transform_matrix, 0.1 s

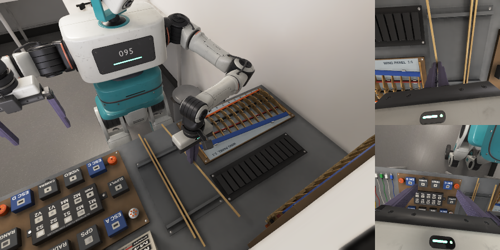R 270 -316 1052, 0 0 -100, 0 100 0, 128. L 463 86 866, 1 0 -100, 14 -99 0, 5. Base. Camera 799 -117 1535, -56 30 -77, 47 88 1
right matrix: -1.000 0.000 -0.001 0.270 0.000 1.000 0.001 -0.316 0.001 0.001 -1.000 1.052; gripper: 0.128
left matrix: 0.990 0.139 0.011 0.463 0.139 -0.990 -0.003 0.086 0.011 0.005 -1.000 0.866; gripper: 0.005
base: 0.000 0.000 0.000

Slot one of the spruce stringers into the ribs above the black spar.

right matrix: -1.000 0.000 0.000 0.270 0.000 1.000 0.000 -0.316 0.000 0.000 -1.000 1.052
left matrix: 0.930 0.366 0.012 0.440 0.366 -0.930 0.000 0.131 0.011 0.005 -1.000 0.872; gripper: 0.000
